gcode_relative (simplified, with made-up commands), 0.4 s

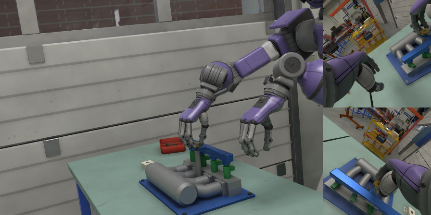R 629 -51 143, -1 1 -100, 100 3 -1, 17, tips 10 33 123, 22 62 124, 4 66 125, -13 61 121. L 586 173 159, 0 0 -100, -100 7 0, 37, tips 15 -21 124, 21 -73 126, 4 -73 125, -13 -73 122. Camera 1188 886 437, -43 -89 -15, -89 45 -12

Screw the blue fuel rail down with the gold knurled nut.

T1 G91 G1 X0.3 Y-0.1 Z0.4 A-0.3 B-0.2 C-24.7 S0.5
T1 M100 (thumb) 3.0 1.0 0.2
T1 M100 (index) 0.4 0.9 1.2
T1 M100 (middle) -0.4 -1.3 0.1
T2 G91 G1 X0.0 Y-0.3 Z0.0 A0.0 B0.0 C0.0 S37.2
